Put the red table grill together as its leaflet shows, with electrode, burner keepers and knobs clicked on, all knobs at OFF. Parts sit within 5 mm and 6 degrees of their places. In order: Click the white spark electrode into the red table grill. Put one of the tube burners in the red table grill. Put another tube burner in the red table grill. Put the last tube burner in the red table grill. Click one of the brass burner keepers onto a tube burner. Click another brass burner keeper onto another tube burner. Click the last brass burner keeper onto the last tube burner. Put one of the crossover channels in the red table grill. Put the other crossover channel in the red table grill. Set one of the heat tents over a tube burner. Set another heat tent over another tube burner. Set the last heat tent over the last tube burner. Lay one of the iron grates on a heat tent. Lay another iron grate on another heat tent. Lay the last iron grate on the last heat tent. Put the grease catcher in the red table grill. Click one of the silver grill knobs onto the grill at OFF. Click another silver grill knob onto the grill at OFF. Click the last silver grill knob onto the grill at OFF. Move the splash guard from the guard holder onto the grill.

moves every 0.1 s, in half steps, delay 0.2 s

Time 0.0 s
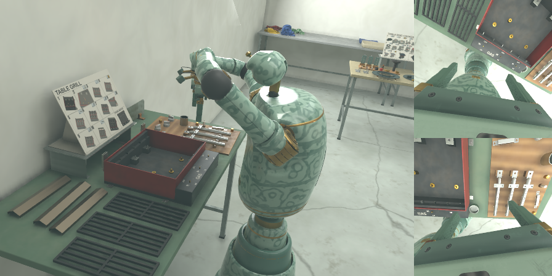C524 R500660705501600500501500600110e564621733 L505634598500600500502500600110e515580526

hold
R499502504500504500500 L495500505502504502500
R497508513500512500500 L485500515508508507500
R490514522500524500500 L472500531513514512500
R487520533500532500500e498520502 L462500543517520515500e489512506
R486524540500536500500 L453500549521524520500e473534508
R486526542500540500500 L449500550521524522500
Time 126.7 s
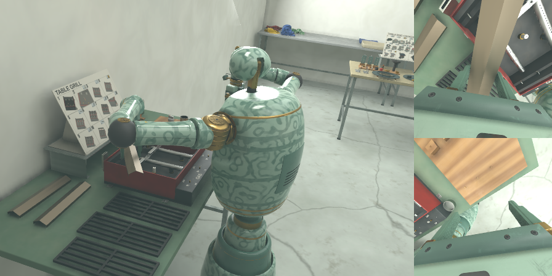C524 R551672728500600500561500580110e622625722 L443684600499600500593501536056e444624528

L552496601502466500500
L548498602502466500500
L546500603502464500500
L544504603502464500500
L541506606502466500500
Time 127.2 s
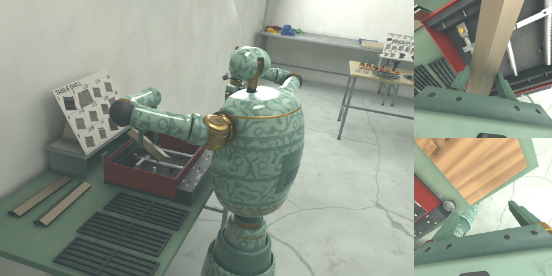C524 R551672728500600500561500580110e622625722 L456684626499600500577500564056e440618556

L539510606502466500500
L537514605502466502500
L537516605502466502500
L535520605502466502500
L532526602502468500500
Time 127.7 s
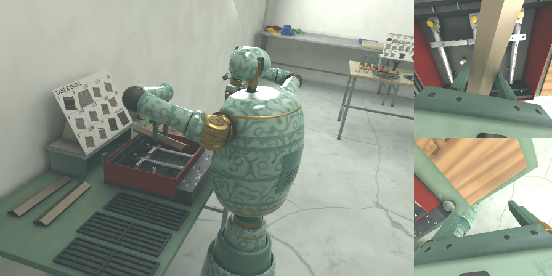C524 R551672728500600500561500580110e622625722 L466687654499600500553501585056e447617586

L528532594502470500500
L520534575502476502500
L514532548502484502500
L507522523502492502500
hold
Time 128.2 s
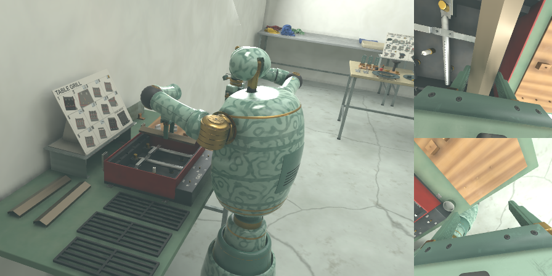C524 R551672728500600500561500580110e622625722 L473696675499600499531501595056e460624606

hold
L500498500
hold
L502502498
L505510495500500498500
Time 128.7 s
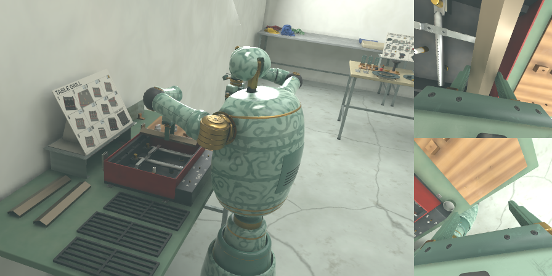C524 R551672728500600500561500580110e622625722 L473697676499600500530500595056e460625607

L505518495
L503520497
L502518498
L502518498
L500522498
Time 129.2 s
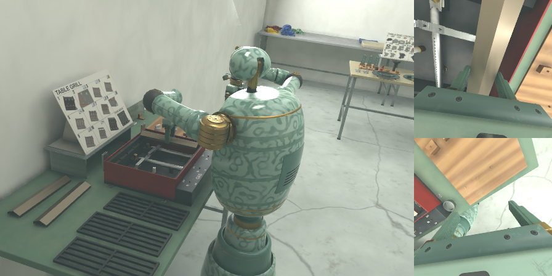C524 R551672728500600500561500580110e622625722 L474702675500600500530500595056e460627607

L500526500
L500526500
L502522498
L502512498
L500504500500500500500
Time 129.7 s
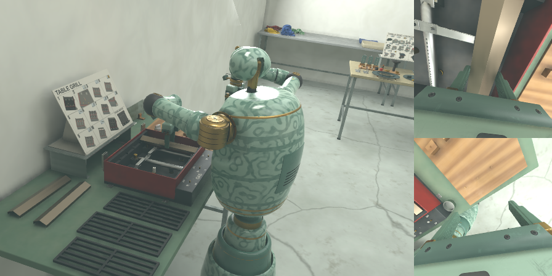C524 R551672728500600500561500580110e622625722 L474709675500600500530500595056e460632607

hold
hold
L500504500500500500514
hold
hold
hold
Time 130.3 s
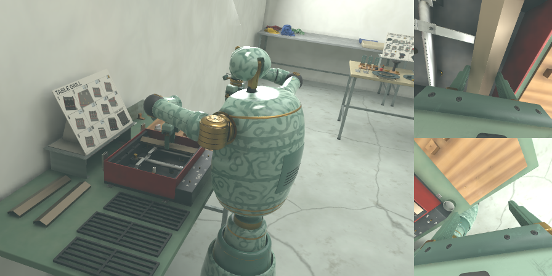C524 R551672728500600500561500580110e622625722 L473709675500600500530500595070e461632608

L502496498
L502482498
L499464496
L491448486500506500500
L481442467500512500500
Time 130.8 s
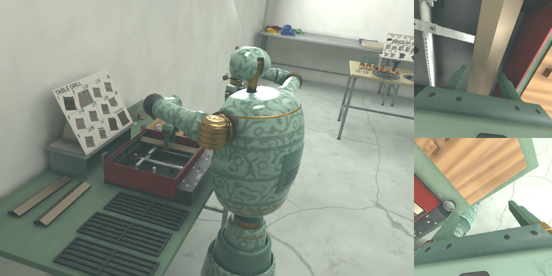C524 R551672728500600500561500580110e622625722 L473706675500600500530500595070e460630607

L465448440500520500500
L452460418498526498500
L444474408498530498500
L441482404498530498508
L439488405500532498500
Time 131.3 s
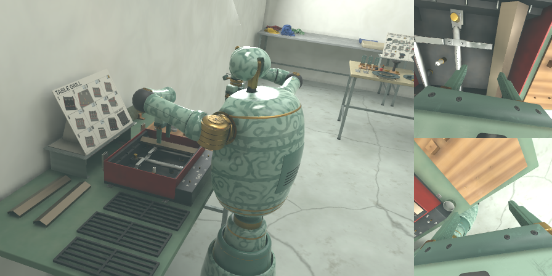C524 R551672728500600500561500580110e622625722 L462694657500600500550500586070e449622590

L437492405500532500500
L436496403498532500500
L437500405498532500500
L435502405498532500500
L435504405498532498500
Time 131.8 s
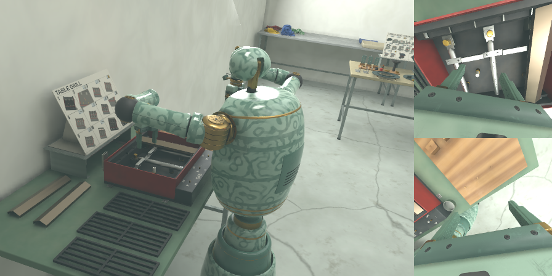C524 R551672728500600500561500580110e622625722 L445692633500600501573500568078e440624564

L435504407498532498500
L434506410498532500500
L432508410500532500500
L432510410500530500500
L430510411498530502500
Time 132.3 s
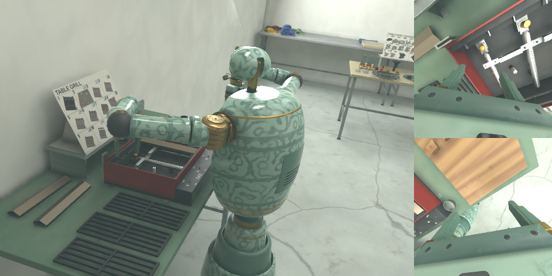C524 R551672728500600500561500580110e622625722 L427694609501600501590499544078e440628540

L430510413498532502500
L430512413500532500500
L431514415500532500500
L429518415500530500500e514506468
L429518417500530502500
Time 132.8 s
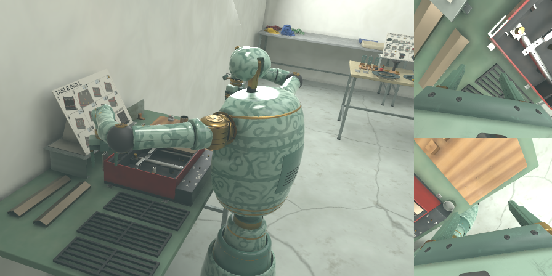C524 R551672728500600500561500580110e622625722 L410697588500600501598500520078e445633525

L427520417500532502500
L427524417498532502500
L426526422498530502500
L427530424500530502500
L432536429500528502500
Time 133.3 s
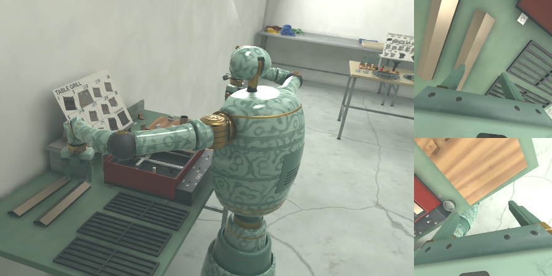C524 R551672728500600500561500580110e622625721 L390703567500600501600500492078e446636522

L440540437500526502500
L456540458498518502500
L475534479498510502500
L491518494
L498506500
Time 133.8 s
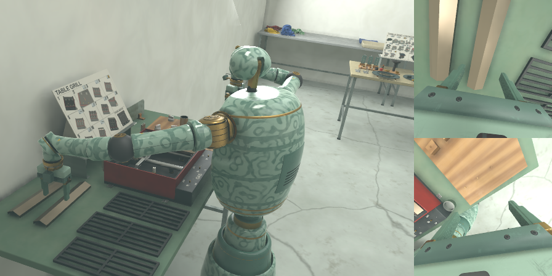C524 R551672728500600500561500580110e622625721 L377713553500600501596500472078e444642530

hold
hold
hold
hold
L505506515
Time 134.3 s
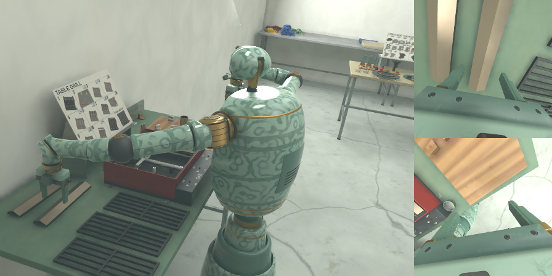C524 R551672728500600500561500580110e622625721 L377714553500600501596501472078e444643530

L509514535
L514524556
L516532564e493508526
L512538548
L507540525
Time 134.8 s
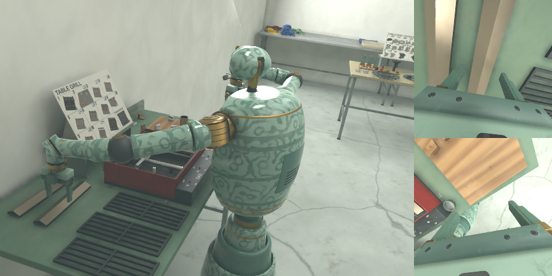C524 R551672728500600500561500580110e622625721 L379719563500600501596500472078e443644534

L504538507
L502530502
L500516500
hold
hold
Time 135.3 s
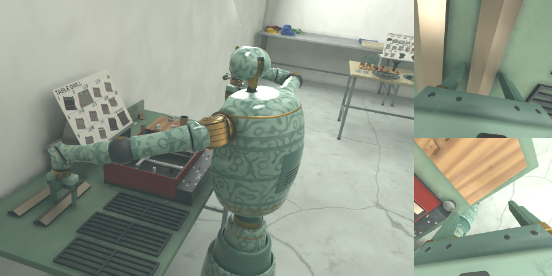C524 R551672728500600500561500580110e622625721 L380727566500600501596500472078e443648538

L502500500
L502500500500500502460
L500500498500500500460
L500498498500500500460
L500498500500500500490
L502496500500500500490
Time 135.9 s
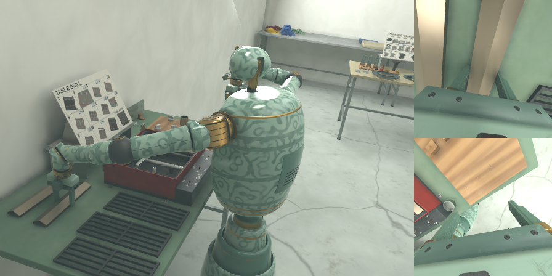C524 R551672728500600500561500580110e622625722 L380727566499600501596501472056e443648538

L502480500500500500490
L504460499
L516434499500494500500
L532418497502488500500
L558416494502482500500
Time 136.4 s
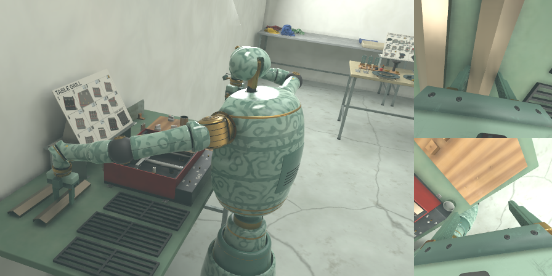C524 R551672728500600500561500580110e622625722 L381720566499600500597501474056e443644533

L580424491500474498500
L594438490500468498500
L601448495502466498500
L606458500501466496500
L608462508499466496500
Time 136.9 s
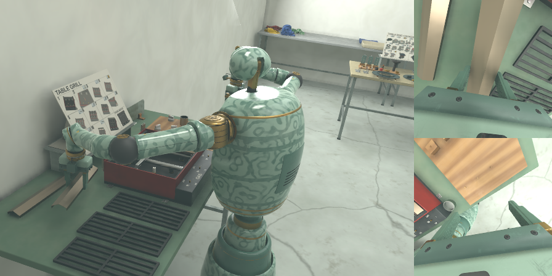C524 R551672728500600500561500580110e622625722 L399703564498600501600502495056e452635512

L608470520499464496500
L604474535502464498500
L596478555502464498500
L585480572500462498500e476490530
L574482587500462498500e460488553
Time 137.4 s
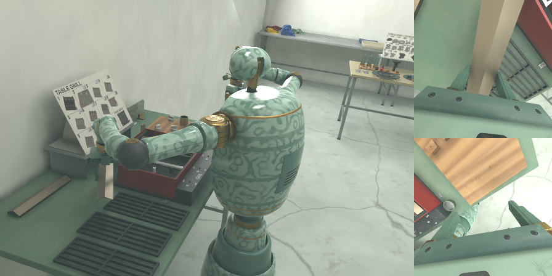C524 R551672728500600500561500580110e622625722 L429694571498600501595501530056e457633504

L564484597500464498500e452490572
L556488601502464498500e450488584
L551492604502462500500
L547494605500462500500
L543494607500464500500
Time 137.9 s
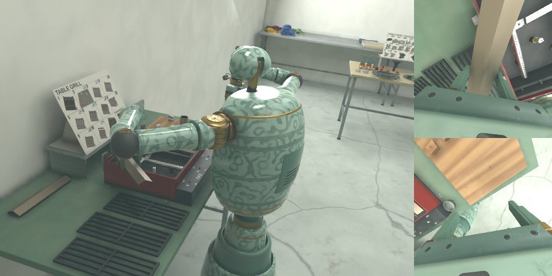C524 R551672728500600500561500580110e622625722 L444691593499600500581500558056e445629523

L541496608502464500500
L541500608502462500500
L539504606502462500500
L539506606502464502500
L536512603502466502500
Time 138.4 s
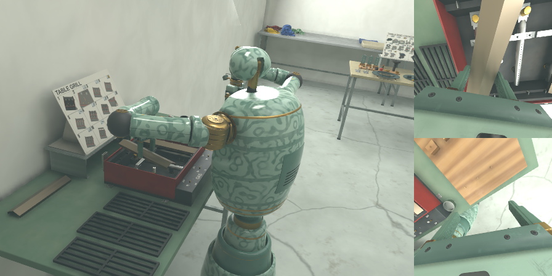C524 R551672728500600500561500580110e622625722 L456692623500600499553500585056e439626554

L532518595502468500500
L525524568502476500500
L515522540502486502500
L506512517
L501504504
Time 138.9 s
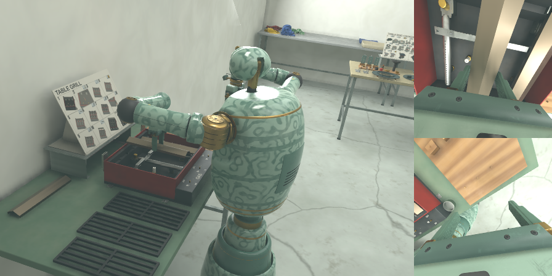C524 R551672728500600500561500580110e622625722 L463696643500600499532501595056e443626576

hold
hold
hold
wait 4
L502506498500500498500
L502516498
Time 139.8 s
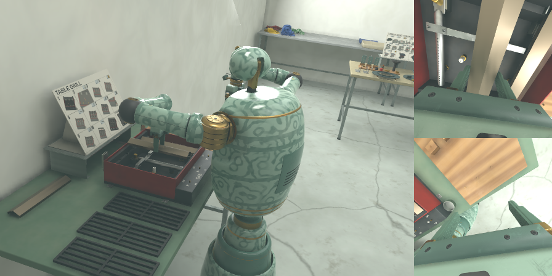C524 R551672728500600500561500580110e622625722 L464698644499600500531500595056e443627577

L500520498
L500518500
L502518500
L502520498
L500522498
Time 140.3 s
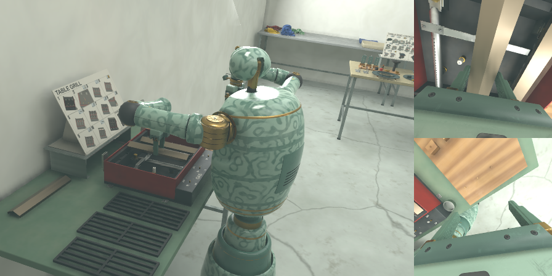C524 R551672728500600500561500580110e622625722 L464703644500600500531500595056e443630577

L500524500
L502522500
L500516500
L500508500
hold
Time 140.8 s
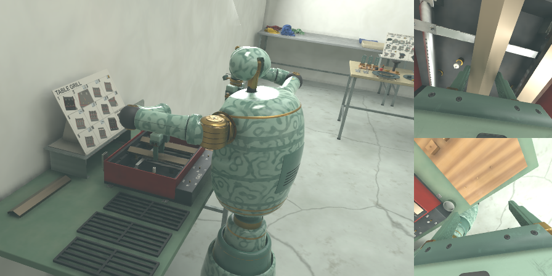C524 R551672728500600500561500580110e622625722 L464709644500600500531500595056e443634577

hold
L500504498500500500514
hold
hold
hold
L502496500
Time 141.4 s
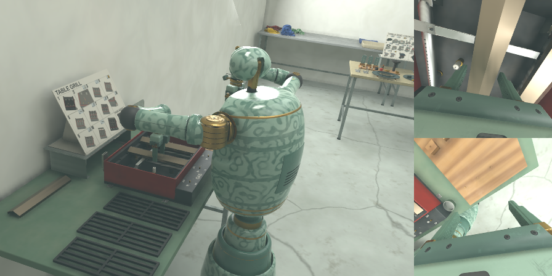C524 R551672728500600500561500580110e622625722 L464709644500600500531500595070e443635578

L502480500
L499464496
L487452478500506500500
L474450456500512500500
L461458431500520500500
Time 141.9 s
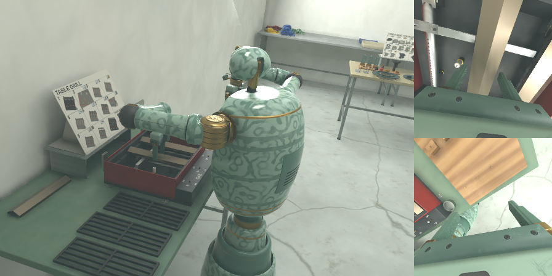C524 R551672728500600500561500580110e622625722 L463703642500600500532500595070e442631575

L451468412500526498508
L445474403498528498500
L444478401498530500500
L444482401498530500500
L444486399500530498500
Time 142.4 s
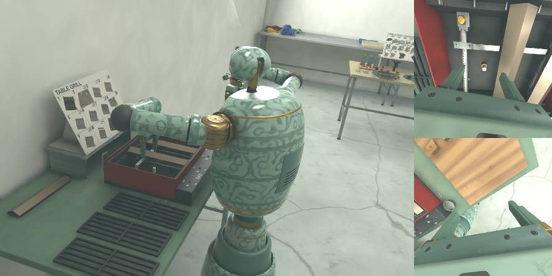C524 R551672728500600500561500580110e622625721 L451695623500600500550500587078e439627550

L444488399500530498500
L443490397498530500500
L442490400498528500500
L442492400498528500500
L444494399498530500500
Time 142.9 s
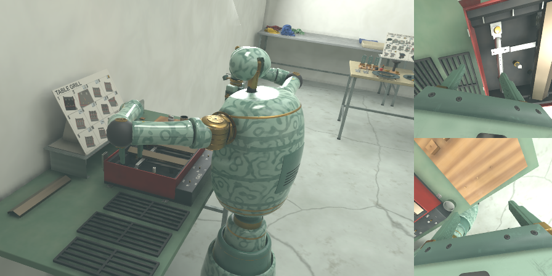C524 R551672728500600500561500580110e622625722 L436692598500600501572499570078e445629524

L443496397498530500500
L444496399498530500500
L444498399500530500500
L444500399500528500500
L442500400498528500500
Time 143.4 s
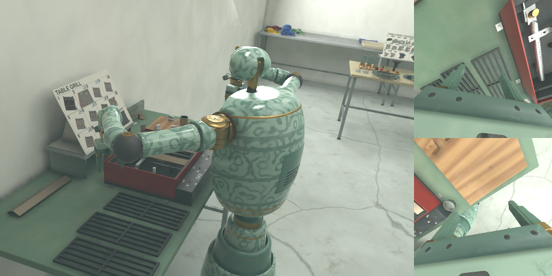C524 R551672728500600500561500580110e622625722 L421690572500600500588500548078e455631506

L442502402498530500500
L444504401500530500500
L444506401500530502500
L444510401498528502500
L445518405498528502500
